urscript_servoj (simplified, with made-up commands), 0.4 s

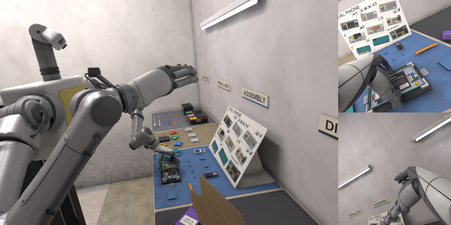R joints 14 59 19 129 -103 40 -113, 508 -222 552, 36 90 -24, 88 -24 41, 104, tips 9 -10 133, 25 112 135, 7 113 135, -11 113 131. L joints 30 59 -86 128 -7 -67 112, 438 175 27, 1 -22 -98, -99 -12 2, 32, tips 14 -17 124, 16 -84 125, 7 -46 77, -11 -43 68. Torso joints 833. Base. Camera 512 -777 628, -4 96 -28, 99 0 -13
right: servoj([0.2374, 1.0377, 0.3235, 2.2571, -1.7970, 0.6988, -1.9699])
right: rq_move(0)
right: set_thumb([0.009, -0.010, 0.133])
right: set_index([0.025, 0.112, 0.135])
right: set_middle([0.007, 0.113, 0.135])
right: set_ring([-0.011, 0.113, 0.131])
left: servoj([0.5151, 1.0214, -1.5074, 2.2386, -0.1282, -1.1680, 1.9498])
left: rq_move(177)
left: set_thumb([0.014, -0.017, 0.124])
left: set_index([0.016, -0.084, 0.125])
left: set_middle([0.007, -0.046, 0.077])
left: set_ring([-0.011, -0.043, 0.068])
set_torso([0.833])
set_base([0.000, 0.000, 0.0000])

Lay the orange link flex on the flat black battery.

right: servoj([0.2360, 1.0366, 0.3224, 2.2560, -1.7964, 0.6974, -1.9728])
left: servoj([0.5850, 0.9695, -1.4843, 2.2587, -0.0536, -1.2416, 1.9629])
left: rq_move(218)
left: set_thumb([0.016, -0.029, 0.122])
left: set_index([0.018, -0.070, 0.124])
left: set_middle([0.007, -0.047, 0.080])
left: set_ring([-0.011, -0.044, 0.071])
set_base([0.000, 0.000, -0.0001])
